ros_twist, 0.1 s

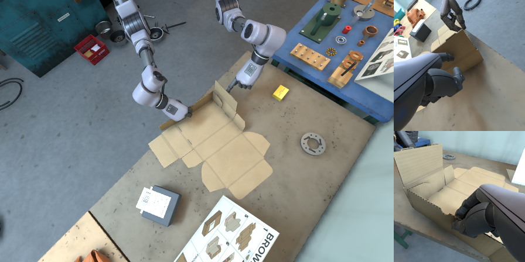R 601 -16 62, -29 37 -88, 80 61 0, 0, tips 17 41 124, 21 54 125, 5 51 125, -12 43 55, -28 40 50. L 562 248 112, -8 14 -99, -49 86 16, 0, tips 33 -78 95, 29 -136 105, 5 -40 64, -11 -38 59, -27 -35 56. Base. Camera 994 -25 802, -35 3 -93, 22 97 -5

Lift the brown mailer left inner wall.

right_twist: {linear: {x: -0.001, y: 0.003, z: 0.000}, angular: {x: 0.01, y: 0.02, z: -0.08}}
right_gripper: {position: 0.000}
right_thumb: {thumb_x: -0.019, thumb_y: -0.101, thumb_z: 0.076}
right_index: {index_x: 0.005, index_y: 0.051, index_z: 0.030}
right_middle: {middle_x: 0.000, middle_y: 0.060, middle_z: 0.046}
right_ring: {ring_x: 0.000, ring_y: 0.000, ring_z: 0.000}
right_little: {little_x: 0.000, little_y: 0.000, little_z: 0.000}
left_twist: {linear: {x: -0.004, y: 0.037, z: 0.026}, angular: {x: 0.00, y: 0.00, z: -0.04}}
left_gripper: {position: 0.000}
left_thumb: {thumb_x: 0.000, thumb_y: 0.000, thumb_z: 0.000}
left_index: {index_x: 0.000, index_y: -0.024, index_z: -0.035}
left_middle: {middle_x: 0.000, middle_y: 0.000, middle_z: 0.000}
left_ring: {ring_x: 0.000, ring_y: 0.000, ring_z: 0.000}
left_little: {little_x: 0.000, little_y: 0.000, little_z: 0.000}
cmd_vel: {linear: {x: 0.000, y: 0.000}, angular: {z: 0.00}}
